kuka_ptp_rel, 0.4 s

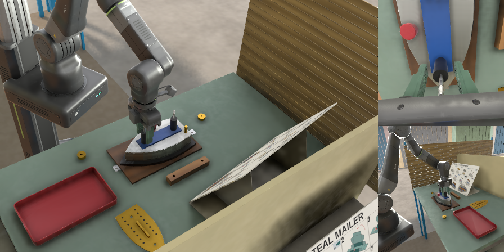R joints 9 34 92 0 54 -74, 506 -136 96, 0 0 -100, 91 -42 0, 42. Torso joints 460. Base. Camera 1009 -903 1036, -30 65 -70, 87 48 7

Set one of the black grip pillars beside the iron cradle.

PTP_REL {A1 0.02, A2 0.13, A3 -0.04, A4 0.02, A5 0.02, A6 -0.03}
GRIP(1.9)
